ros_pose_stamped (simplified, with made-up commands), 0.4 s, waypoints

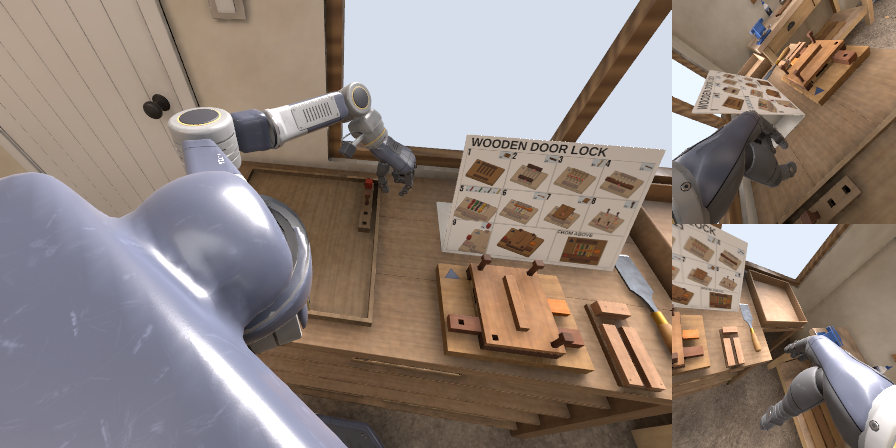R 530 -239 331, 0 0 -100, 100 0 0, 96, tips 15 -12 123, 21 106 124, 4 106 125, -13 107 122, -28 104 102. L 512 411 146, 8 -1 -100, -54 84 -6, 12, tips 15 -27 125, 15 -66 126, 7 -44 74, -10 -40 66, -22 -39 59. Base. Head 54 49. Camera 79 63 644, 38 52 -76, 81 -59 0
right_pose: {position: {x: 0.5302, y: -0.2386, z: 0.3306}, orientation: {x: -0.707, y: -0.707, z: 0.001, w: 0.000}}
right_gripper: {position: 0.0960}
right_thumb: {thumb_x: 0.0150, thumb_y: -0.0121, thumb_z: 0.1231}
right_index: {index_x: 0.0211, index_y: 0.1057, index_z: 0.1242}
right_middle: {middle_x: 0.0040, middle_y: 0.1063, middle_z: 0.1253}
right_ring: {ring_x: -0.0125, ring_y: 0.1067, ring_z: 0.1216}
right_little: {little_x: -0.0281, little_y: 0.1044, little_z: 0.1022}
left_pose: {position: {x: 0.5123, y: 0.4115, z: 0.1462}, orientation: {x: -0.284, y: 0.958, z: -0.018, w: 0.037}}
left_gripper: {position: 0.0122}
left_thumb: {thumb_x: 0.0148, thumb_y: -0.0275, thumb_z: 0.1246}
left_index: {index_x: 0.0150, index_y: -0.0658, index_z: 0.1256}
left_middle: {middle_x: 0.0067, middle_y: -0.0435, middle_z: 0.0740}
left_ring: {ring_x: -0.0100, ring_y: -0.0403, ring_z: 0.0658}
left_little: {little_x: -0.0218, little_y: -0.0386, little_z: 0.0595}
base: {forward: 0.0000, left: 0.0000, turn_left: 0.000}
head: {pan: 0.940, tilt: 0.863}

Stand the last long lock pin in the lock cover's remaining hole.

right_pose: {position: {x: 0.5302, y: -0.2383, z: 0.3301}, orientation: {x: -0.707, y: -0.707, z: 0.000, w: 0.000}}
right_thumb: {thumb_x: 0.0149, thumb_y: -0.0120, thumb_z: 0.1231}
left_pose: {position: {x: 0.5084, y: 0.4960, z: 0.1157}, orientation: {x: -0.382, y: 0.924, z: -0.020, w: 0.020}}
left_gripper: {position: 0.0120}
left_thumb: {thumb_x: 0.0146, thumb_y: -0.0273, thumb_z: 0.1246}
left_index: {index_x: 0.0145, index_y: -0.0652, index_z: 0.1256}
left_middle: {middle_x: 0.0066, middle_y: -0.0437, middle_z: 0.0733}
left_ring: {ring_x: -0.0101, ring_y: -0.0401, ring_z: 0.0655}
left_little: {little_x: -0.0215, little_y: -0.0386, little_z: 0.0595}
base: {forward: -0.0001, left: 0.0001, turn_left: 0.000}
head: {pan: 0.937, tilt: 0.863}
